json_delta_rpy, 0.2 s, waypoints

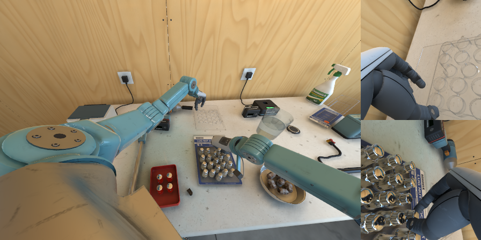R 523 155 50, 38 4 -92, -2 100 4, 4, tips 16 34 124, 16 60 125, 7 45 62. L 699 416 64, 0 0 -100, -100 0 0, 22, tips 15 -21 125, 15 -72 126, 6 -44 74. Base. Head 45 43. Camera 166 59 534, 52 52 -68, 71 -71 0

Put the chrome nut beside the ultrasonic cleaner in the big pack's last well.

{"right": {"position": {"x": -0.1, "y": -0.1, "z": -0.4}, "rotation": {"roll": -0.1, "pitch": 0.0, "yaw": 0.0}, "grip": 0.05, "thumb": {"thumb_x": 0.0, "thumb_y": -1.6, "thumb_z": 0.0}, "index": {"index_x": -0.1, "index_y": 1.1, "index_z": 0.0}, "middle": {"middle_x": -0.1, "middle_y": -0.5, "middle_z": 0.6}}, "left": {"position": {"x": -0.8, "y": -0.8, "z": -16.6}, "rotation": {"roll": 0.0, "pitch": 0.1, "yaw": 0.4}, "grip": 0.21, "thumb": {"thumb_x": 0.0, "thumb_y": -1.4, "thumb_z": 0.0}, "index": {"index_x": 0.0, "index_y": 2.6, "index_z": 0.0}, "middle": {"middle_x": -0.1, "middle_y": 0.1, "middle_z": -0.6}}}
